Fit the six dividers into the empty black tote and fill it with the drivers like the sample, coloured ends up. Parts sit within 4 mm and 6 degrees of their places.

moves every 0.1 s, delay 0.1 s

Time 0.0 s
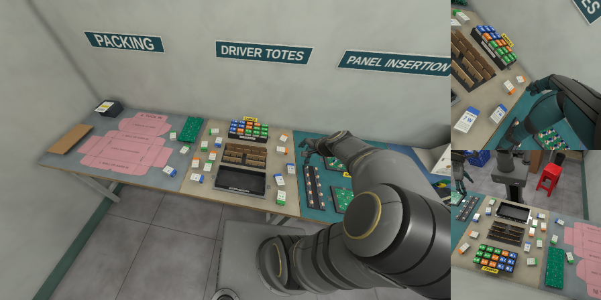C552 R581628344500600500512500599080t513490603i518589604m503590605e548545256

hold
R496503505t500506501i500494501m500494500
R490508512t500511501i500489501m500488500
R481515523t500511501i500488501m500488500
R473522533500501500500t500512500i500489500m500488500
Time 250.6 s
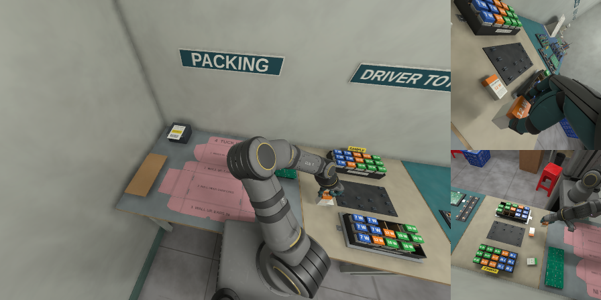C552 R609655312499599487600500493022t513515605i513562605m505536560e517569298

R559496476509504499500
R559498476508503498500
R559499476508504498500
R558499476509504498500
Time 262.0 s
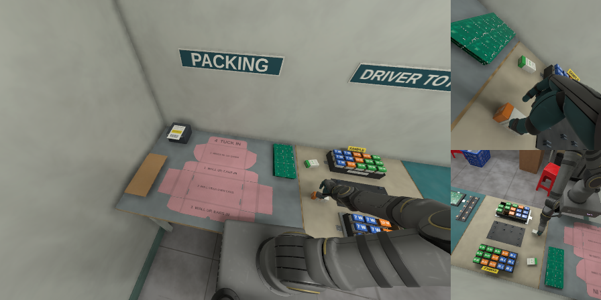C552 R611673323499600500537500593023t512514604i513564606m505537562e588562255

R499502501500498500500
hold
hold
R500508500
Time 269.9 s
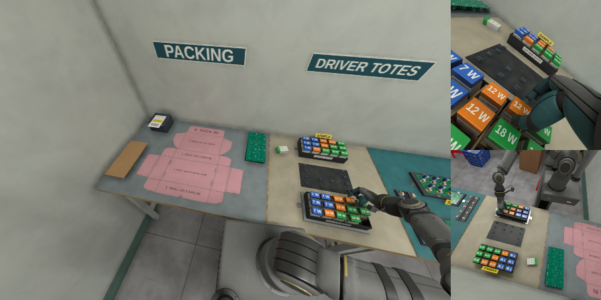C552 R641671313480598501521503598013t512521604i513556606m506538553e601587236

Rt500498500i500502500
hold
hold
hold
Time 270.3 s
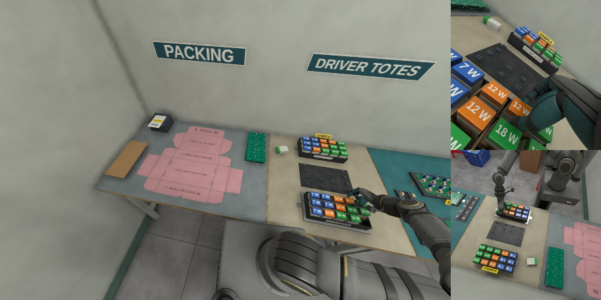C552 R641671313480598501521503598016t512519604i513558606m506538553e601587236

hold
hold
R497491504500497499500e499498499
R494482509500495497500t500498500i500501500e497492501
R484480522499494496500t500493500i500507500m500499503e497487508
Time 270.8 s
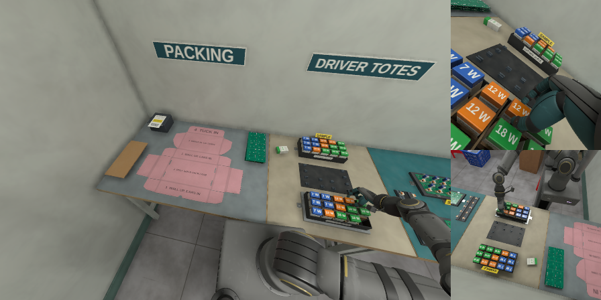C552 R640670314481598501519503598017t512519604i513559606m506538553e601587236

R475486535500494496500t500490500i500511500m500499506e498485517
R467495546500495496500m500499506e500486526
R465500550500495497500m500500505
R463502551500496497500m500500504
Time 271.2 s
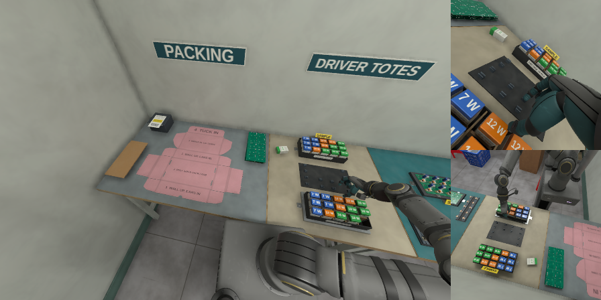C552 R632665325486599499513503599030t512510605i512569606m506537559e600582241

R463503552500496498500t501499500
R462504552501497498500
R463504552500497498500
R463504552501497498500
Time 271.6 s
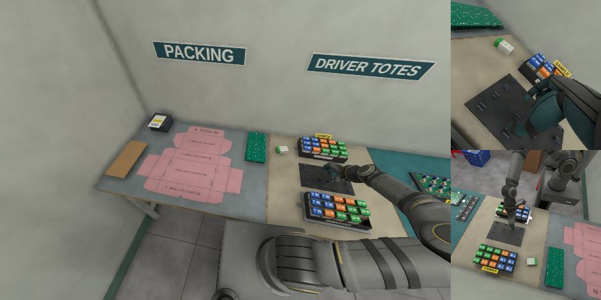C552 R619667343488599499508502600032t513509605i512570606m506537562e601579254

R463503552500497497500
R462504551501497497500
R463504552501496497500
R463504552501496498500
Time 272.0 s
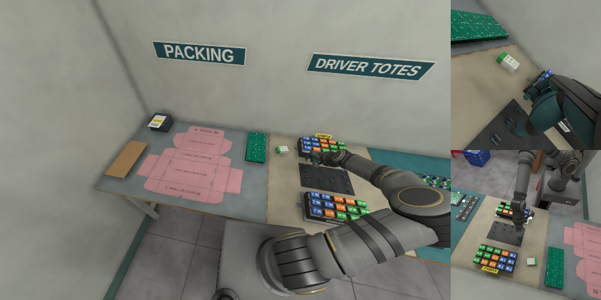C552 R606668362491600498504502600032t513509605i512570606m506537562e597577271

R463504552500497498500
R463504551500497498500
R463504550501497497500
R465506548501496497500
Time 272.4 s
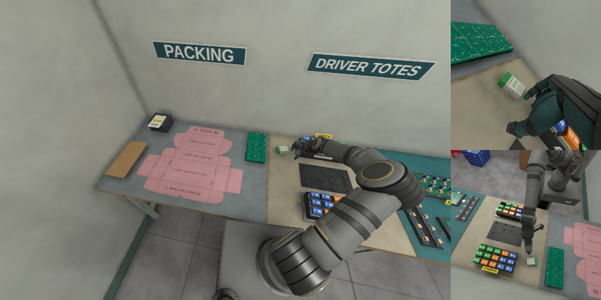C552 R594670380494600498500502600032t513509605i512570606m506537562e591579288

R467510545501495496500
R475515535501495496500
R482518524501495496500
R492514511
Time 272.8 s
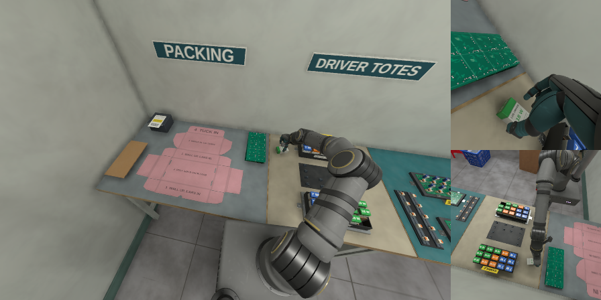C552 R583674394498600499494501600032t513509605i512570606m506537562e583586301

R496507505501498499500
hold
hold
hold
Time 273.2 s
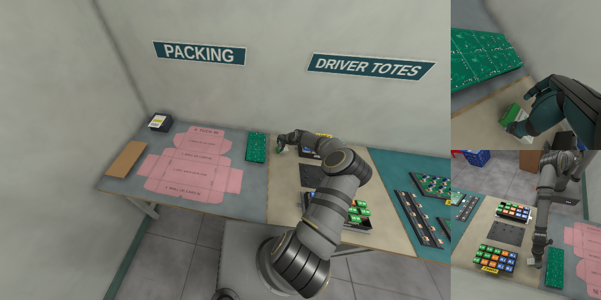C552 R581677397500600499492501600032t513509605i512570606m506537562e581589304

R501508499
R501516499501500499500t500503500i500498500
R501522499t500505500i500496500
R500520500t500505500
R500513500t500505500i500495500
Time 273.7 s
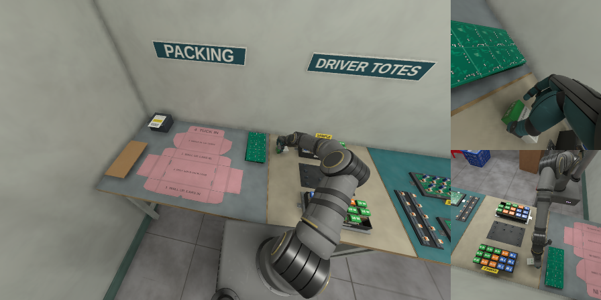C552 R582681396500600500492500600029t513511605i513568606m506537562e581592305

Rt500504500i500495500
R500501500t500504500i500494500
Rt500499500i500493500
Rt500502499i501496499
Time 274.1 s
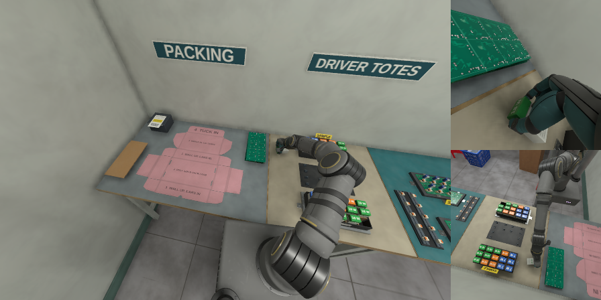C552 R582684397500600500492500600022t513515605i512563606m506537562e581594306

R500498499m500500499
R501488499m500500498
R501475500t500503500i500498500
R500460500
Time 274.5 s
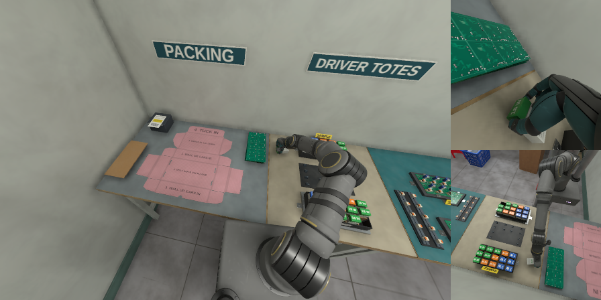C552 R582682396501600500492500600022t513514604i513562605m506537561e581593305

R500449500500501501500
R502441497500504501500
R506440491500509502500
R515450476500516503500
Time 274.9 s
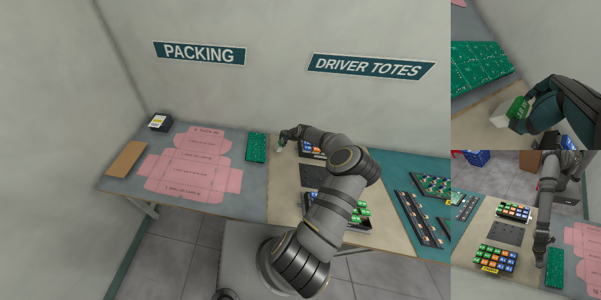C552 R582665396500600501495499600022t513514604i513562606m506537560e580583301

R526466461500522504500
R535482448500526505500
R537492444500528505500
R537497443501528505500
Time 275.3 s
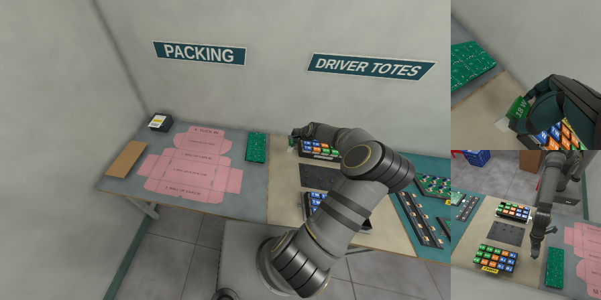C552 R591653382495600502521499598022t513514604i513562606m506537560e577568291

R537499443501528505500
R538500442502528505500
R538500442502528505500
R538499442503528504500
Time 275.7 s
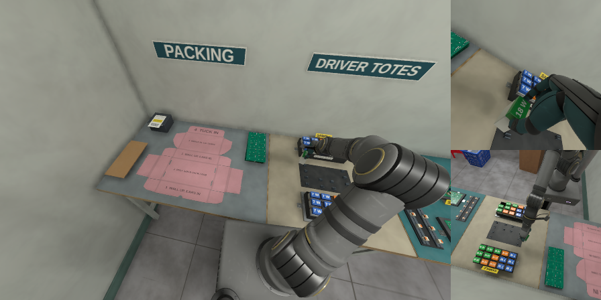C552 R604653362490599507553499585022t513514604i513562606m506537560e572558281

R538499443503528504500
R537499443503528503500
R537499443503528503500
R537499442503528503500
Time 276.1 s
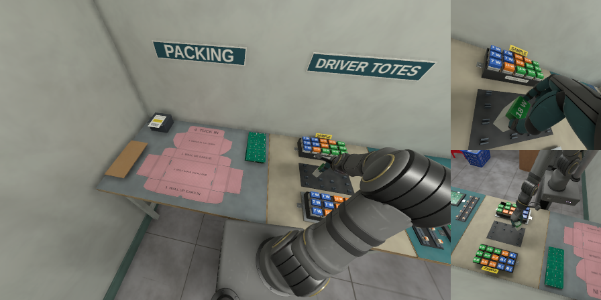C552 R617653342489598515578499562022t513514604i513562606m506537560e568553274

R537499442504528502500
R536499442504528502500
R536499443504528501500
R536499442504528501500
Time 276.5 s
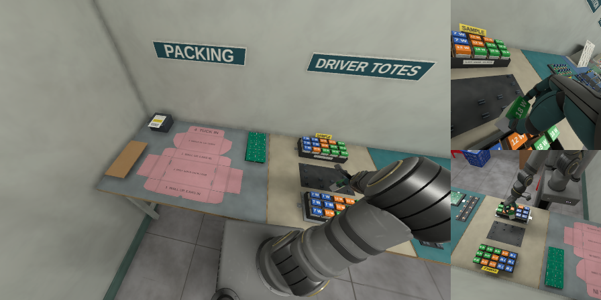C552 R629652322493597523595500532022t513514604i513562606m506537560e566551269

R536500443505528501500
R536500443505528501500
R534500446505526500500t501503500m500500499
R529499455503522499500
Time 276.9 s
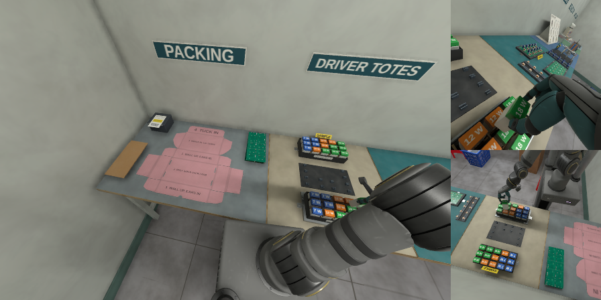C552 R642652302500595530600500498022t513514604i513562606m506537560e566550266

R521499467502516499500
R512499482501509500500
R505500492500504500500
hold
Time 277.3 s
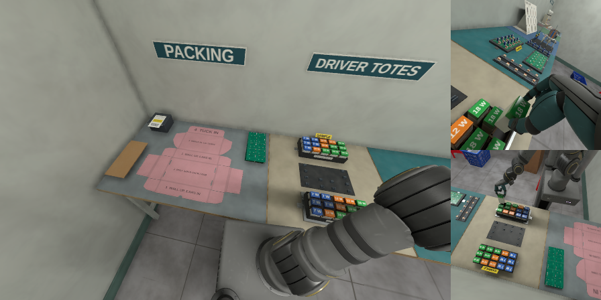C552 R649652291507594533598500480022t513514605i513562606m506537559e568551266

hold
hold
R500501501494499502500t501505499i500496499
R500503502489499505500t501508499i501493499m500500498
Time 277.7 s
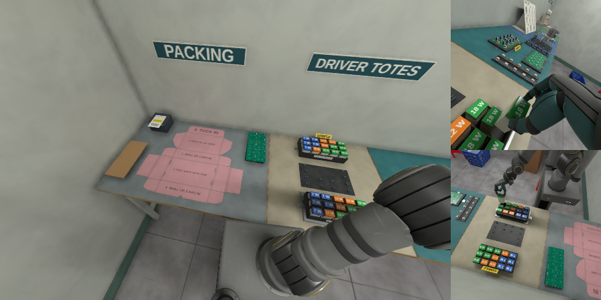C552 R649652291507595532598500480022t513514605i513562606m506537559e568551267

R501508504486498507500t501509499i501492499m500500497
R501515503487499506500i501491498
R501523501491499504500t500509499m500500497
R500529500
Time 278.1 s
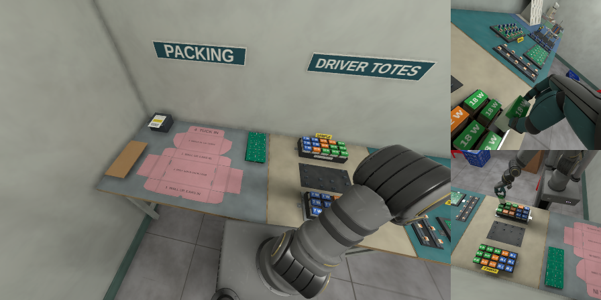C552 R649656291499598517598504481021t514515605i513561605m506537556e567554277

R500530501m500500498
R500530501
R500527502m500501498
R499523501t500507499i500494499m500501499
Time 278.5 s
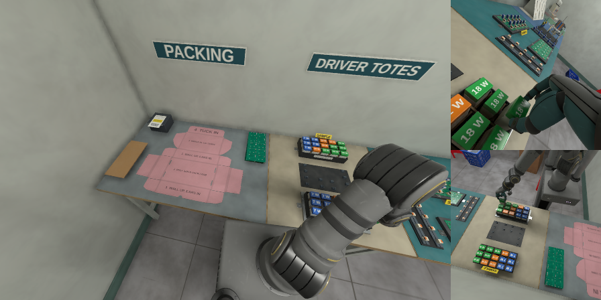C552 R649666291498599515598505482021t514515605i513561605m506537554e573559282

R499515501t500502500i500498500m500500501
Rt500499500i500501500m500499501
Rt500498500
Rt500498500i500502500
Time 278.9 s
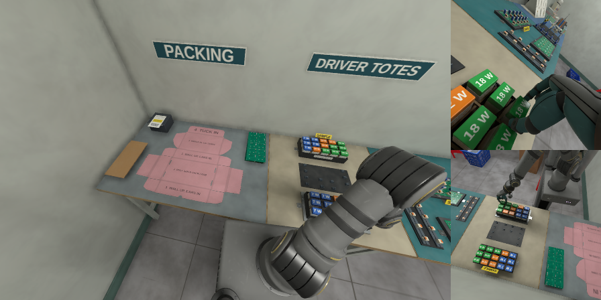C552 R649672291498599515598505482023t513514605i512563605m506537554e577562283

Rt500498500
hold
hold
hold
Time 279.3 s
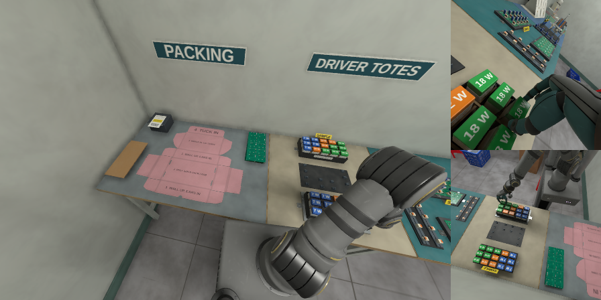C552 R649671291498599515598505482025t513512605i512564605m506537554e577562283

R500490501
R498478502t500498500i500502500
R490466505499500499500t500492500i501508500m500500503
R481461508497500499500t500487500i501514500m500500505
R471460512496500499500t499488500i500514500m500500505
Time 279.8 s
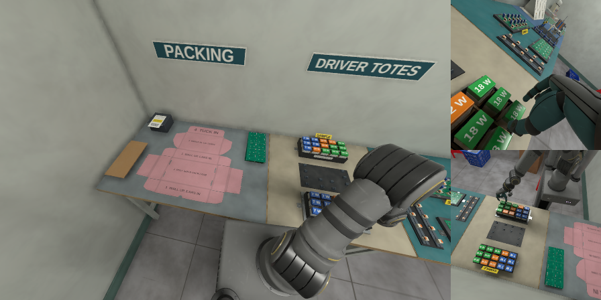C552 R648665292499599515598504481029t513510605i512567605m506536555e572559282

R464461515495500499500m499500505e439487511
R460463518495501499500e435491508
R459466518495501499500e435496505
R464472516496501499500m500500501
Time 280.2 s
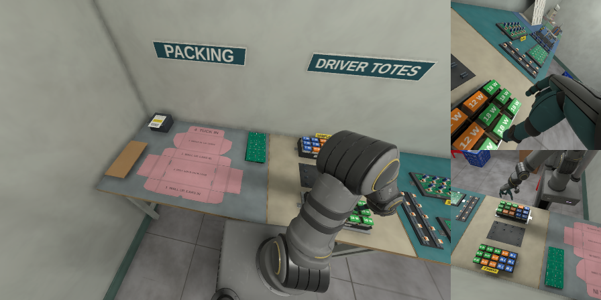C552 R637652296500599510598502481047t512498605i512580605m505536561e552554286

R472480512497500499500
R484488507
hold
R499498501499500500500
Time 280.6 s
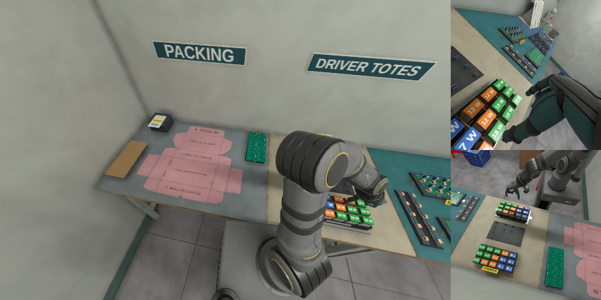C552 R626644300501600507598500481047t512498605i512580605m505536562e536554286

hold
hold
B500501500
B501508500
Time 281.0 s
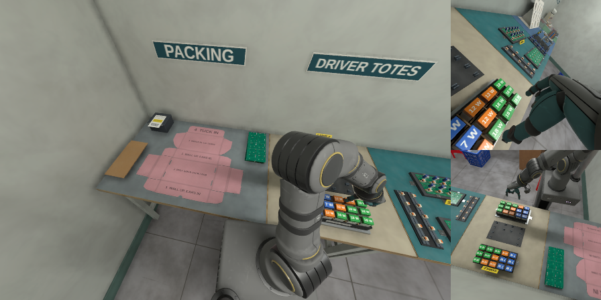C552 R626643301502600506598500481047t512498605i512580605m505536562e535554286

B502523500
B503539500
B504550500
B504550500
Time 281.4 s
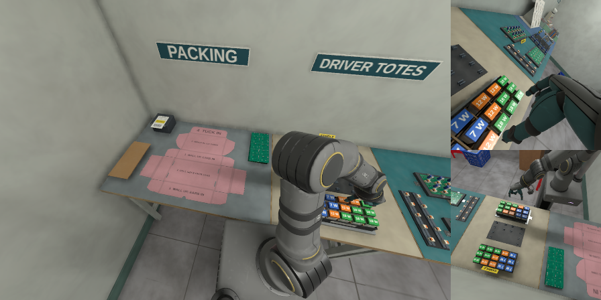C552 R625644301501600506598500481047t512498605i512580605m505536562e533554286

B504542500
B502526500
R503501500
hold
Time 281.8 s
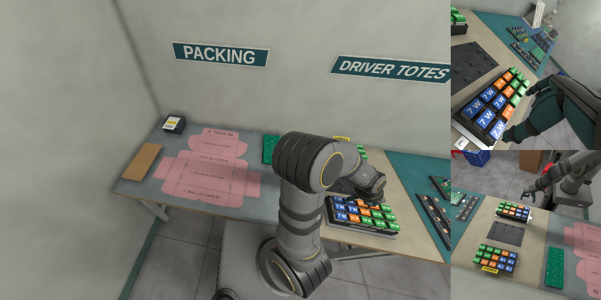C552 R626643300502600506598499481047t512498605i512580605m505536562e536554286

hold
hold
hold
hold
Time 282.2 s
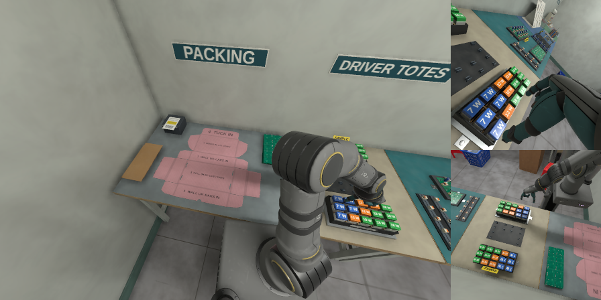C552 R626643301501600506598500481047t512498605i512580605m505536562e535554286

hold
R505506504t500504500i500496500
R511513509499500500500t500509500i500490500
R520523516498500500500t500510500i500489500
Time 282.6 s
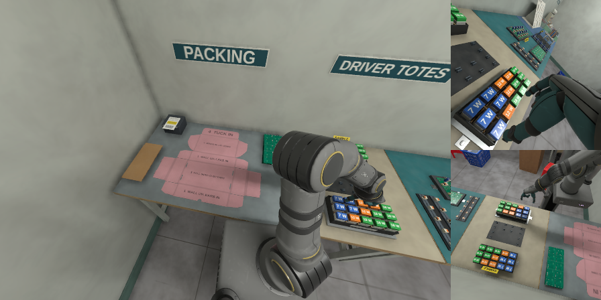C552 R626644301501600506598500481044t512500605i512578606m505536562e535554287

R526529520497501501500t500510500i500489500
R529534523497501501500t500509500i500489500
R528535522497501501500t500508500i500488500
R523529518t500508500i500487500
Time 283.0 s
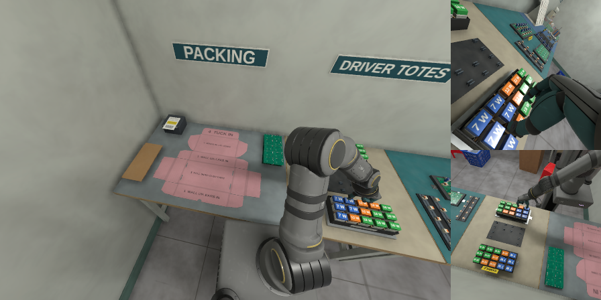C552 R635655308501600502598500480026t512512605i512564606m505536562e545560297

R517521513499500501500t501509500i501487500
R509511507t500511500i500493500
R504505504500500500500t500512500i500495500
Rt500504499i501494499
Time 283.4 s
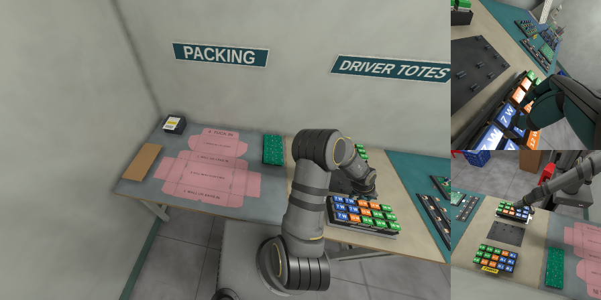C552 R641662312499600500598501480009t513522605i513551606m505536562e552568304

Rt500502499i500498499
R500499500t500502499i500498499
Rt500503500i500502500
hold
R499504500
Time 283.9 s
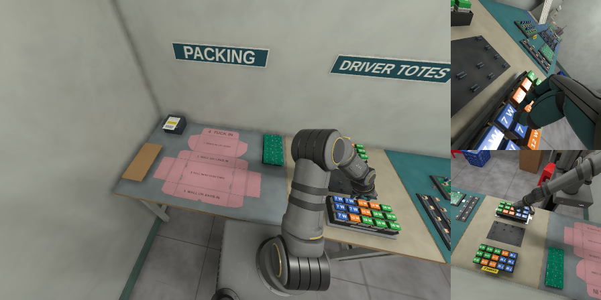C552 R641662312500600500598500479002t513528604i513548605m505536562e552568304

R496513500t500501500
R494519500
R495519500
R497513500
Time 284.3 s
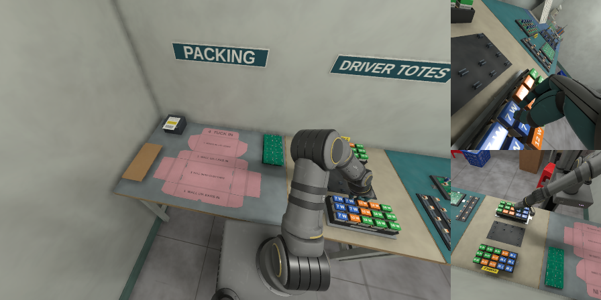C552 R640665312500600500598500480001t513529604i514549605m505536562e553570305

R499507500
hold
hold
R501501500t500505499i500496499m500500499
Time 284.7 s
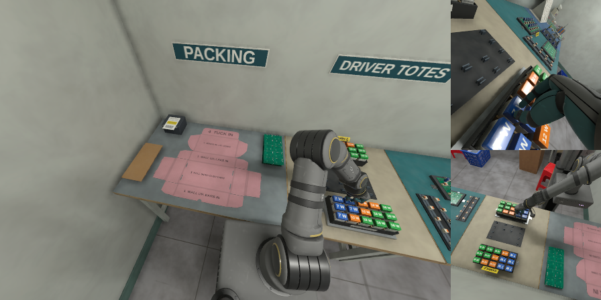C552 R639669312500600500598500479001t513529604i514549605m505536562e553571306

R503501500t501508498i501493498m500500497
R504501500
R504500500m500500497
Rt499495501i499505501m500500502
